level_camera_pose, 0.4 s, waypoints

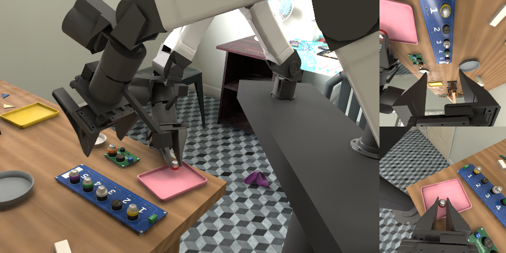R 0 393 616, 20 70 -69, -96 -1 -29, 19. L -128 313 538, -41 86 31, -59 1 -81, 75. Camera 1212, 3 45 89, 100 -8 0
R500598404520570431404499471019 L468578384459586531441501419075

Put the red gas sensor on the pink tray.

R500601404520569431404499471009
